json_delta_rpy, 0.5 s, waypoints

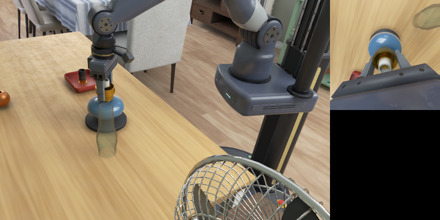R 613 108 873, 0 0 -100, 39 92 0, 58. Base. Camera 647 926 1346, -23 -81 -55, -97 22 8

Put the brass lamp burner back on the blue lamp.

{"arm": {"position": {"x": -1.0, "y": -0.2, "z": 0.1}, "rotation": {"roll": -0.5, "pitch": 0.3, "yaw": -59.8}, "grip": 0.46}}
